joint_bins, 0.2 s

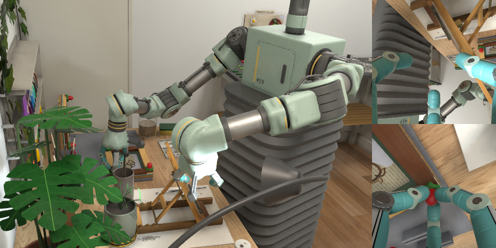R joints 42 21 -28 83 84 -138 66, 565 -241 59, 9 -3 -100, 98 17 8, 10, tips 0 -15 145, 9 5 145, -13 7 145. L joints 99 29 -119 64 -65 106 -26, 506 157 235, -49 -45 -75, 87 -35 -36, 61, tips 0 39 147, 33 -19 146, -33 -19 146. Torso joints 402. Base. Camera 1058 807 763, -55 -72 -42, -81 58 6

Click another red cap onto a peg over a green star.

127 127 128 125 123 133 123 28 128 128 128 128 128 128 128 128 128 128 127 128 126 128 129 127 110 128 128 128 128 128 128 128 128 128 128 128 128 128
